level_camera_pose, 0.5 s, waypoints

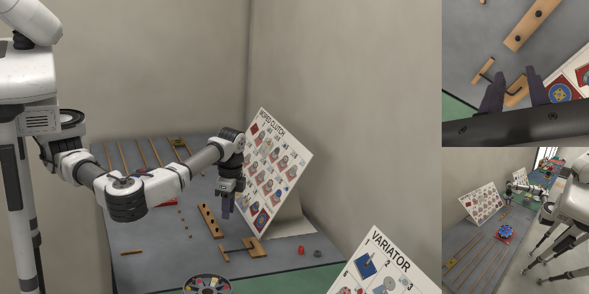R 41 808 1386, -1 100 0, 33 1 94, 30. Base. Camera 903, 1 40 92, 100 -3 0
R510702597499600500533501594030 B500500500

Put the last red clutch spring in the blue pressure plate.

R553711578500600499528501596030
